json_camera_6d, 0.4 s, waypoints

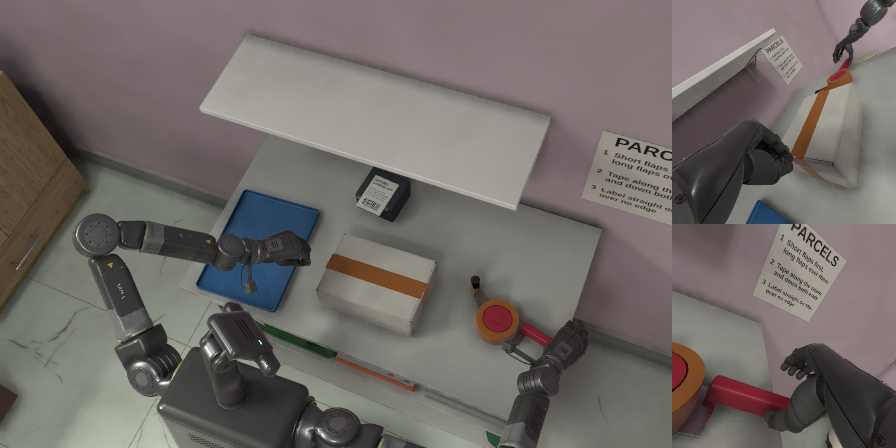R 560 288 1852, 25 8 97, 64 -76 -10, 62, tips 15 8 124, 21 85 125, 4 85 125, -13 85 122, -28 88 110. L -85 98 1908, 43 35 83, -84 49 23, 0, tips 15 -44 124, 21 -55 125, 4 -50 125, -13 -51 122, -28 -53 110. Base. Camera 1856, -11 -49 -86
{"right": {"position": [0.560, 0.288, 1.852], "rotation": [-0.725, -0.645, 0.241, 0.643, -0.760, -0.099], "gripper": 0.062, "thumb": [0.015, 0.008, 0.124], "index": [0.021, 0.085, 0.125], "middle": [0.004, 0.085, 0.125], "ring": [-0.013, 0.085, 0.122], "little": [-0.028, 0.088, 0.110]}, "left": {"position": [-0.085, 0.098, 1.908], "rotation": [0.324, 0.802, -0.503, -0.844, 0.485, 0.230], "gripper": 0.000, "thumb": [0.015, -0.044, 0.124], "index": [0.021, -0.055, 0.125], "middle": [0.004, -0.050, 0.125], "ring": [-0.013, -0.051, 0.122], "little": [-0.028, -0.053, 0.110]}, "base": [0.000, 0.000, 0.000]}

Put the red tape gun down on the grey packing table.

{"right": {"position": [0.587, 0.224, 1.883], "rotation": [-0.721, -0.653, 0.234, 0.647, -0.754, -0.110], "gripper": 0.062, "thumb": [0.015, 0.008, 0.124], "index": [0.021, 0.085, 0.125], "middle": [0.004, 0.085, 0.125], "ring": [-0.013, 0.085, 0.122], "little": [-0.028, 0.088, 0.110]}, "left": {"position": [-0.084, 0.098, 1.908], "rotation": [0.324, 0.801, -0.503, -0.844, 0.485, 0.229], "gripper": 0.000, "thumb": [0.015, -0.047, 0.123], "index": [0.021, -0.052, 0.124], "middle": [0.004, -0.049, 0.124], "ring": [-0.013, -0.051, 0.122], "little": [-0.028, -0.053, 0.110]}, "base": [0.000, 0.000, 0.000]}
